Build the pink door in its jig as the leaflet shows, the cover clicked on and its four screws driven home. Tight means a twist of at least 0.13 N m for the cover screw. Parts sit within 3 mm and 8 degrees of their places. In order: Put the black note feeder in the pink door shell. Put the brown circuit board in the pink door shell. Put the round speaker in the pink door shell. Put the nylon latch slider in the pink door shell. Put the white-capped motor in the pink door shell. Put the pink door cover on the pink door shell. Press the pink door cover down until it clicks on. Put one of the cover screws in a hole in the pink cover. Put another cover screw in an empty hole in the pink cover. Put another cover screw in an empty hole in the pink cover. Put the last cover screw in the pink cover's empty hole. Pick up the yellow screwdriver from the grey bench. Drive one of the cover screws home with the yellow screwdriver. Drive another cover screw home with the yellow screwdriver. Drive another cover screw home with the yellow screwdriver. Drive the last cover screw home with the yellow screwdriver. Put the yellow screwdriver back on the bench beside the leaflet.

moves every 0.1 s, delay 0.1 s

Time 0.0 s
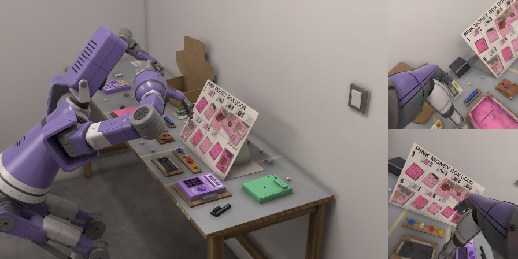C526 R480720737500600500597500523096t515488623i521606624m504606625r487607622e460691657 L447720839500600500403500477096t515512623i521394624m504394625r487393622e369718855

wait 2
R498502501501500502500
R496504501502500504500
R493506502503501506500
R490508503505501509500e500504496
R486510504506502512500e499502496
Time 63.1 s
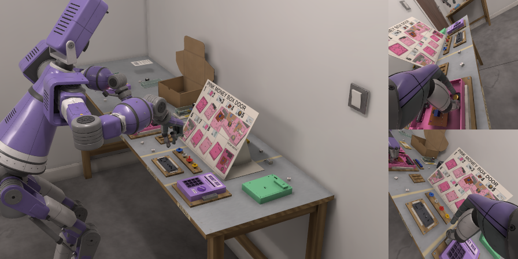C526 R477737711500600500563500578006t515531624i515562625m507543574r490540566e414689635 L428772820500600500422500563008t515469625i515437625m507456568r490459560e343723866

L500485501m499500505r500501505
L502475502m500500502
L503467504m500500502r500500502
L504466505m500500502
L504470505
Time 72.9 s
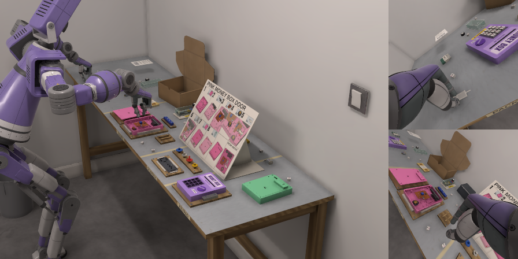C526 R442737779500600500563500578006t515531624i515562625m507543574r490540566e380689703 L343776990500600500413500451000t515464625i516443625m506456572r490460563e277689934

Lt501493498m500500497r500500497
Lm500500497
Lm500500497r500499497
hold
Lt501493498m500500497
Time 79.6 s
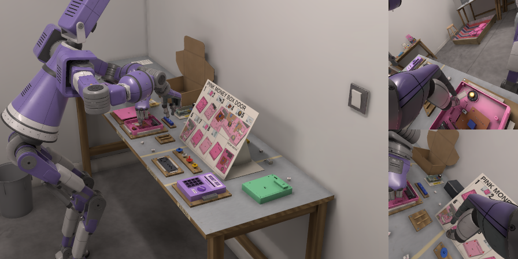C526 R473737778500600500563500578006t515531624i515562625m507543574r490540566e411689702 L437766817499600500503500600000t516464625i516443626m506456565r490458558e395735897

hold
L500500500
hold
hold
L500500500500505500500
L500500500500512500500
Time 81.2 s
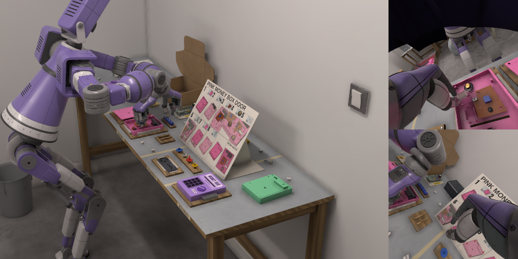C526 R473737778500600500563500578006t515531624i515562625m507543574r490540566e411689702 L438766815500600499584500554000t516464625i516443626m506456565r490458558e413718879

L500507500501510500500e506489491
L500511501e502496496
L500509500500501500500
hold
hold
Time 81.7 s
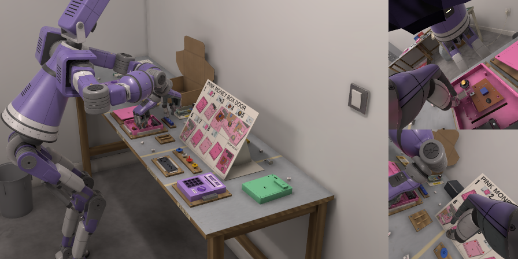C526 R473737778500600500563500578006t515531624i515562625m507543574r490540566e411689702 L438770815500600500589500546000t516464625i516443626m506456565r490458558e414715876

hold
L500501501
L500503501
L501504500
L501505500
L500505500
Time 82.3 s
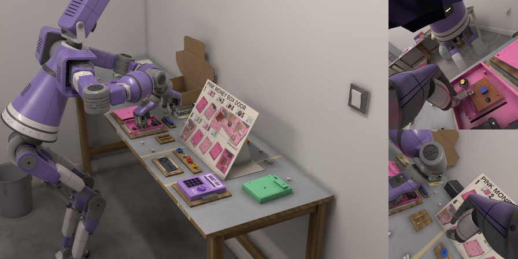C526 R473737778500600500563500578006t515531624i515562625m507543574r490540566e411689702 L439771815500600500589500546000t516464625i516443626m506456565r490458558e414716876

L500505500
L500504500
L500500500
L500499501
hold
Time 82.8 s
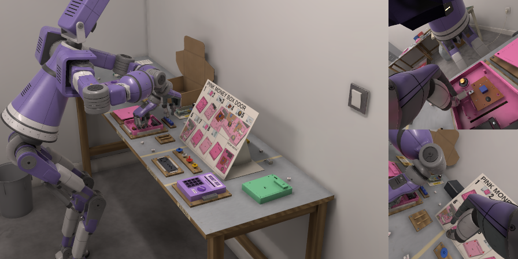C526 R473737778500600500563500578006t515531624i515562625m507543574r490540566e411689702 L439772815500600500589500546000t515464624i516443626m506456565r490458558e414716876

hold
hold
hold
Lt500496499i500504499
Lt500499500i500501500
Lt500501500i500499500
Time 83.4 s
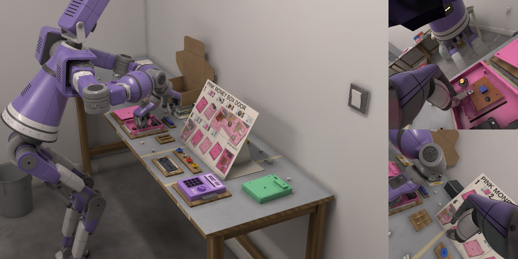C526 R473737778500600500563500578006t515531624i515562625m507543574r490540566e411689702 L439772815500600500589500546000t515464625i516443626m506456565r490458558e414716876

Lt500501500i500498500
Lt500502500i500498500
Lt500502500
Li499498500
hold
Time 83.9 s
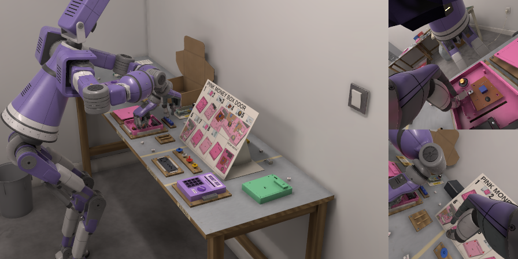C526 R473737778500600500563500578006t515531624i515562625m507543574r490540566e411689702 L439772815500600500589500546004t515467625i516440626m506456565r490458558e414716876

hold
Li500499500
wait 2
L500490500m500501503r500501503
L500479499m500500505r500501505
L501469497r500501505e505482502
L502466495m500499504r500501505e507473500
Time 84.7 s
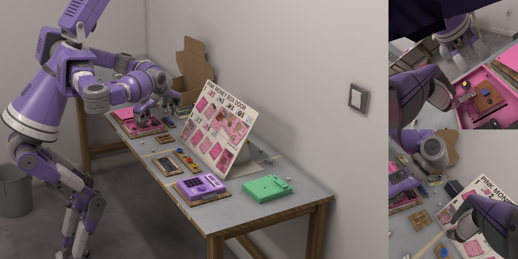C526 R473737778500600500563500578006t515531624i515562625m507543574r490540566e411689702 L439764815500600500589500546004t515467625i516439626m506456570r490459562e415713877

L503467493m500500502e506474498
L503475494m500500502
L502486497500500500500m500500502r500500501
hold
Lm500500502
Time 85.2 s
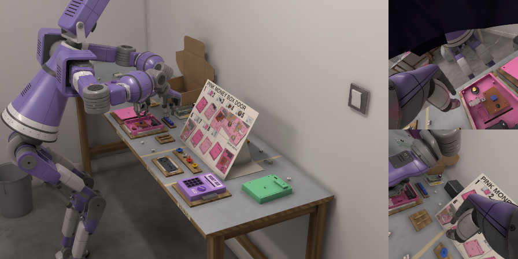C526 R473737778500600500563500578006t515531624i515562625m507543574r490540566e411689702 L440754813500600500589500546004t515467625i516439626m507456573r490460566e417705875

L500500500
L499500502500499500500
L496499510500493500500
L493497521500486500500
L489495534500479500500e483501553
L486494542499473500500e474499565
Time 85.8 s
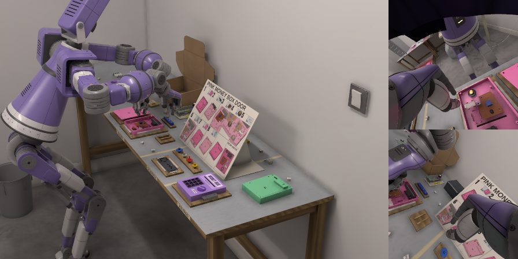C526 R473737778500600500563500578006t515531624i515562625m507543574r490540566e411689702 L437752821500600500579499562004t515467625i516439626m507456574r490460566e413705889

L484494546499471500500
L483494548500469501500
L483494547500469501500
L484494547500469501500
L484494547500470500500e446493546
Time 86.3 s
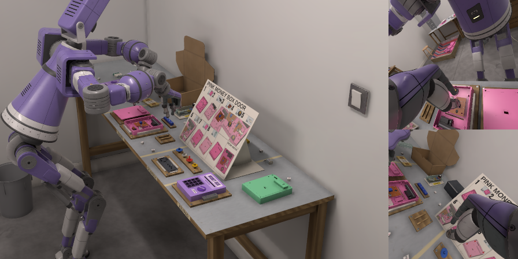C526 R473737778500600500563500578006t515531624i515562625m507543574r490540566e411689702 L429749845500600500534500594004t515467625i516439626m507456574r490460566e391705921

L483494547499470500500e441491541
L483493548500469501500e438490535
L484493548500469501500e437490528
L484494547500470500500e437489521
L484494548500469500500
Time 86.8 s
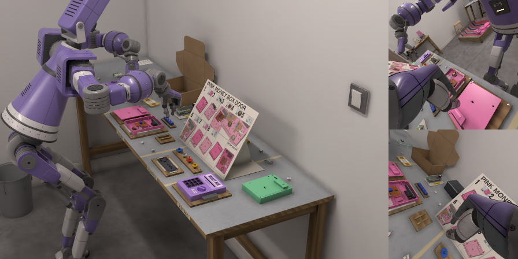C526 R473737778499600500563500578006t515531624i515562625m507543574r490540566e411689702 L420746870500600500478500598004t515467625i516439626m507456574r490460566e358700938

L483494548500469500500
L484494547500470501500
L484494548500469501500
L484494548500469500500
L484494547500470500500
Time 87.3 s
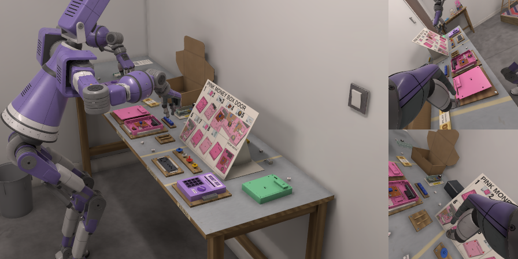C526 R473737778500600500563500578006t515531624i515562625m507543574r490540566e411689702 L412743893500600499433500574004t515467625i516439626m507456574r490460566e332696940

L484493547500470500500
L484493548501469501500
L484494547501469501500
L484494545500471500500
L485495542500473500500
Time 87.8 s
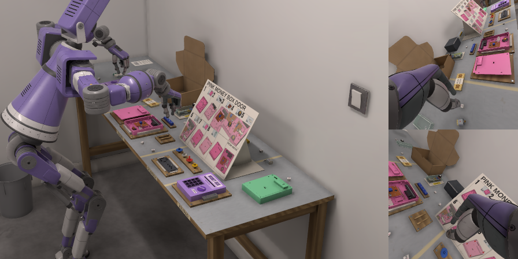C526 R473737778500600500563500578006t515531624i515562625m507543574r490540566e411689702 L402739921500600499402500521004t515467625i516439626m507456574r490460566e306689932

L489495533501479500500
L493497523501485500500
L496499511500492500500e495503498
L498500504e499504499
hold
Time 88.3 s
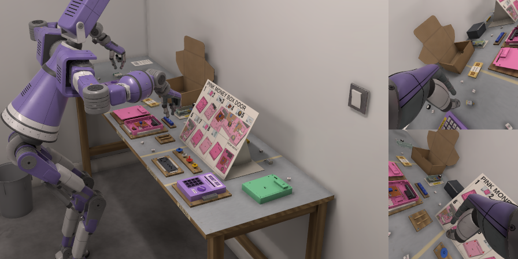C526 R473737778500600500563500578006t515531624i515562625m507543574r490540566e411689702 L399737931500600499400500497004t515467625i516439626m507456574r490460566e300688929

hold
hold
B500499500
B500496500
B501493500
B501490500
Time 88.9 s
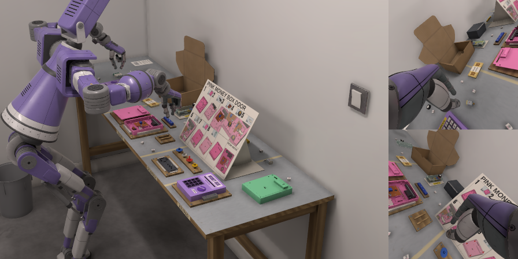C526 R474737777500600500563500578006t515531624i515562625m507543574r490540566e412689701 L399738931500600499400500498004t515467625i516439626m507456574r490460566e301688928

B502487500
B502485500
B502482500
B502479500
B502477500
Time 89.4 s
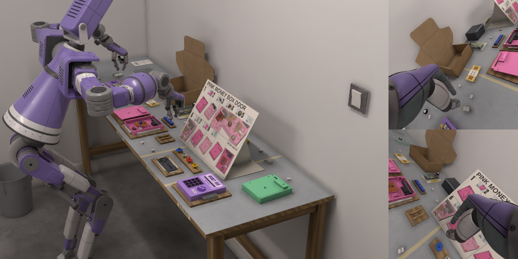C526 R477737772500600500563500578006t515531624i515562625m507543574r490540566e415689696 L403738925500600499400500498004t515467625i516439626m507456574r490460566e305688923

B503475500
B503472500
B503471500
B503469500
B504467500
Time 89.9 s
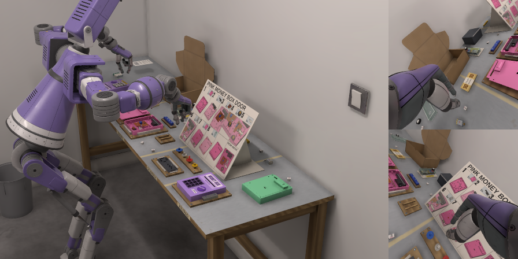C526 R486737758500600500563500578006t515531624i515562625m507543574r490540566e424689681 L411737911500600500400500498004t515467625i516439626m507456574r490460566e314688908

B504465500
B504463500
B504463500
B505461500
B505460500
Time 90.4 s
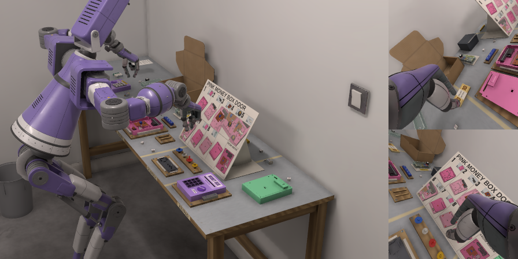C526 R495737744500600500563500578006t515531624i515562625m507543574r490540566e432689668 L421737897500600500400500498004t515467625i516439626m507456574r490460566e322688895

B504460500
B504459500
B504459500
B505459500
B505459500
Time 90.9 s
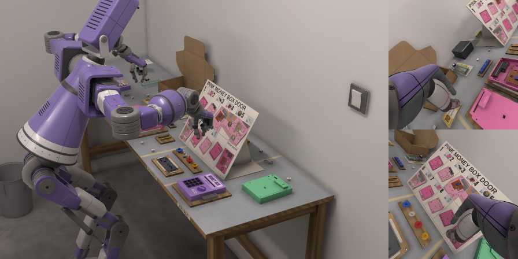C526 R506737726500600500563500578006t515531624i515562625m507543574r490540566e444689650 L432737879500600500400500498004t515467625i516439626m507456574r490460566e334688877

B504460500
B504460500
B504461500
B504463500
B504464501
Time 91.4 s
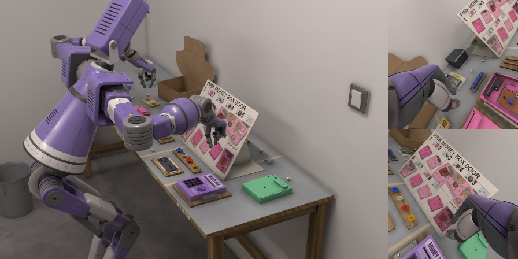C526 R519737706500600500563500578006t515531624i515562625m507543574r490540566e458689629 L445737859500600500400500498004t515467625i516439626m507456574r490460566e347688855

B504464501
B504466500
B504468499
B504470500
B503472500
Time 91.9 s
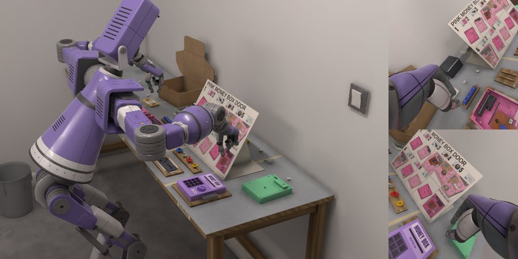C526 R528737692500600500563500578006t515531624i515562625m507543574r490540566e466689616 L454737845500600500400500498004t515467625i516439626m507456574r490460566e355688843

B502474500
B502476500
B503479500
B503482500
B502484500
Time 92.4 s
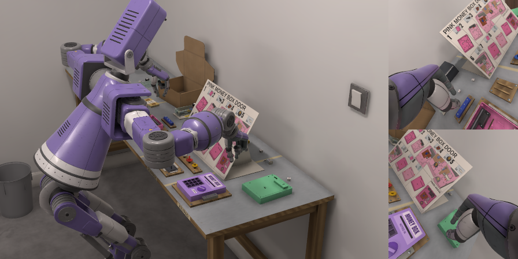C526 R536737680500600500563500578006t515531624i515562625m507543574r490540566e474689603 L462737833500600500400500498004t515467625i516439626m507456574r490460566e364688830

B501487500
B501490500
B501492500
B500495500
hold
